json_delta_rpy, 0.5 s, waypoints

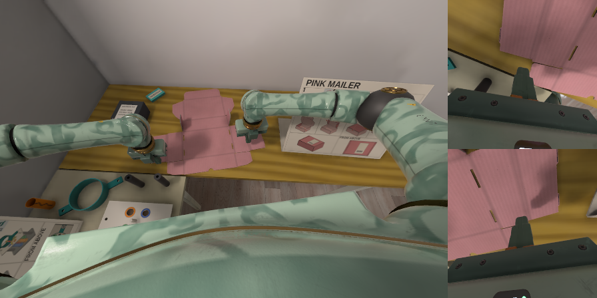R 437 -159 836, 1 -4 -100, -1 -100 4, 0. L 394 217 833, 0 5 -100, 0 -100 -5, 0. Base. Head -8 62. Camera 122 -9 1378, 47 -7 -88, -14 -99 0

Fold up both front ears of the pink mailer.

{"right": {"position": {"x": -50.3, "y": -3.6, "z": -5.4}, "rotation": {"roll": -0.5, "pitch": 0.5, "yaw": 0.0}}, "left": {"position": {"x": -10.1, "y": 1.7, "z": -1.9}, "rotation": {"roll": 0.2, "pitch": 0.4, "yaw": 0.0}}, "base": {"forward": 0.0, "left": -0.1, "turn_left": 0.0}}
